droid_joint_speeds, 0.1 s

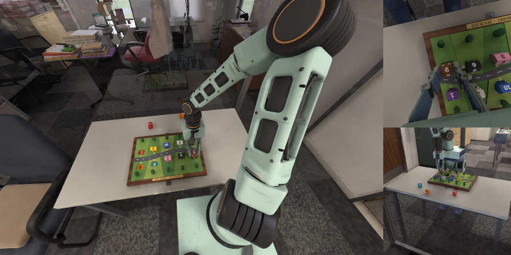R joints 31 33 50 130 -35 43 -140, 336 71 801, -16 -1 -99, -9 100 0, 33. Torso joints 281. Base. Camera -4 126 1412, 63 -8 -77, -12 -99 0

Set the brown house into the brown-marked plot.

[-0.19, 0.11, -0.16, -0.06, -0.08, 0.02, 0.19, 0.83, 0.000, 0.000, 0.000, 0.00]
